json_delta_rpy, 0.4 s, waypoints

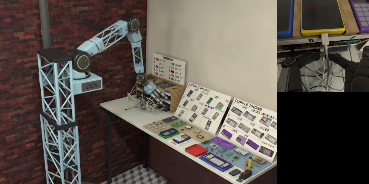R 828 109 98, 60 -11 -79, -12 -99 4, 11, tips 0 -19 157, 30 124 158, 0 15 159, -30 121 160. Camera -784 -1840 1063, 55 76 -34, 81 -58 1

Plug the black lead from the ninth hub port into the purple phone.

{"arm": {"position": {"x": 3.1, "y": 0.9, "z": -0.1}, "rotation": {"roll": -0.1, "pitch": 0.0, "yaw": 0.0}, "grip": 0.06, "thumb": {"thumb_x": 0.0, "thumb_y": 1.9, "thumb_z": 0.9}, "index": {"index_x": 0.0, "index_y": 2.1, "index_z": -1.1}, "middle": {"middle_x": 0.0, "middle_y": 1.5, "middle_z": 1.8}, "ring": {"ring_x": 0.0, "ring_y": 3.0, "ring_z": -3.0}}}
